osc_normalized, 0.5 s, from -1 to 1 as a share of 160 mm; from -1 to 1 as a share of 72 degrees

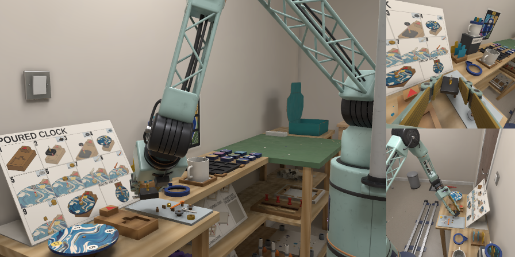R 571 437 893, 63 -52 -57, -63 -78 1, 55. Camera -109 1240 1212, 54 -83 -14, -84 -54 -1

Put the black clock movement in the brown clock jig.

[-0.149, 0.373, -0.014, -0.002, -0.025, -0.347, 0.51]
